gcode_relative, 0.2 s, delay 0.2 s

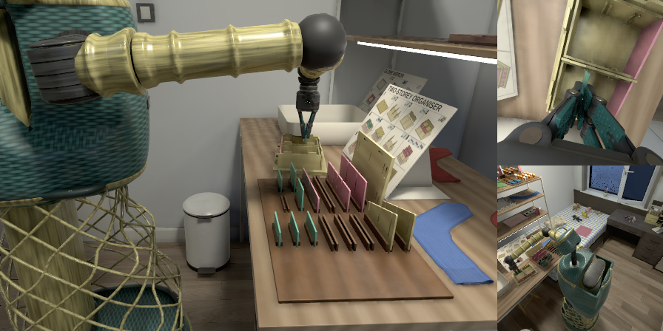R 732 174 96, 0 0 -100, -96 29 0, 3. Base. Camera 299 -1028 460, 17 91 -37, 98 -18 1

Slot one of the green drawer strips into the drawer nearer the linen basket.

G91 G1 X-0.2 Y0.3 Z-14.5 A0.0 B0.0 C0.0 S0.0
